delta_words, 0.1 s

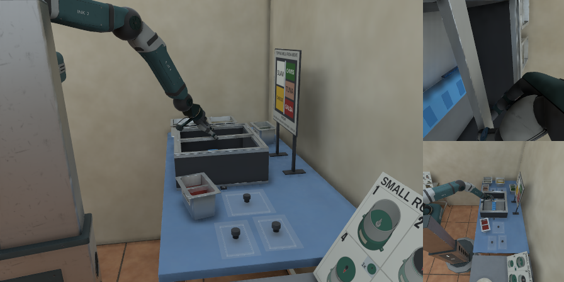R 1 397 1325, 67 74 -2, -9 11 99, 7, tips 15 32 125, 15 62 125, 7 45 62. Base. Camera 1326, -1 30 95, 100 4 0

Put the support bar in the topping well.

R left 1 down 1 away 1 tipaway 1 tipright 1 close 7t503529489i505475489m500500500 B500500500
